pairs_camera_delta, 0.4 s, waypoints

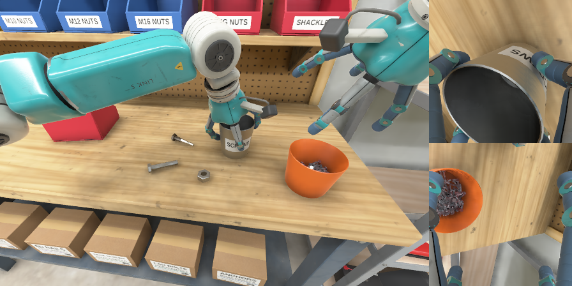R 195 -73 276, -6 34 94, 65 -70 29, 126, tips 0 -73 123, 73 0 123, 0 73 123, -73 0 123. L 51 -30 423, 26 51 82, 18 81 -56, 76, tips 0 47 123, 46 0 123, 0 -43 123, -44 0 123. Camera 292, 0 -80 -60

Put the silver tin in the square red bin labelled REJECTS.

R: position x=+0 y=+0 z=+0 grip=-1 thumb thumb_x=+0 thumb_y=+0 thumb_z=+0 index index_x=+0 index_y=+0 index_z=+0 middle middle_x=+0 middle_y=+0 middle_z=+0 ring ring_x=+0 ring_y=+0 ring_z=+0 | L: position x=-2 y=-4 z=-3 rotation rx=+0.0 ry=+0.0 rz=-0.2 grip=-15 thumb thumb_x=+0 thumb_y=-12 thumb_z=-1 index index_x=-18 index_y=+0 index_z=-3 middle middle_x=+0 middle_y=+17 middle_z=-3 ring ring_x=+18 ring_y=+0 ring_z=-3
